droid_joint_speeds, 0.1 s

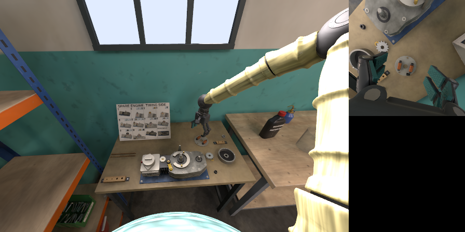R joints 134 27 22 110 -54 -43 99, 705 -228 996, 0 1 -100, 83 56 0, 96. Torso joints 712. Camera 136 -8 1574, 79 -6 -61, -7 -100 0

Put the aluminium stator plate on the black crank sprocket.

[-0.40, 0.08, 0.02, -0.39, -0.15, 0.01, -0.23, 0.14, 0.010]
